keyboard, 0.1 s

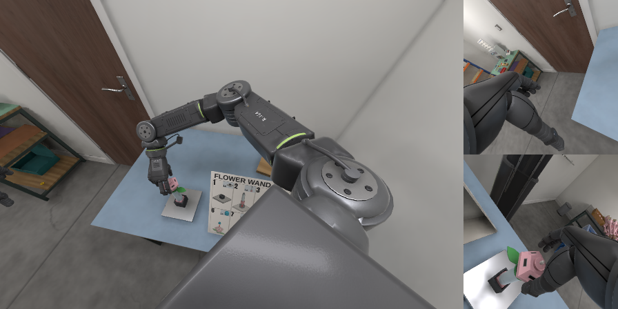R -233 521 278, 0 100 0, 13 0 -99, 64, tips 12 1 104, 20 78 105, 6 77 105, -8 34 55, -18 32 50. L -505 317 158, 0 100 0, 70 0 -71, 81, tips 13 10 103, 18 -89 104, 3 -90 105, -11 -90 102, -24 -88 86. Base. Head -44 51. Camera 742, 0 78 62, 100 0 0

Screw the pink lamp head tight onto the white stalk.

R> a1 f3 q1 x1 thumb 0 1 0 index 0 -1 0 middle 0 -1 0
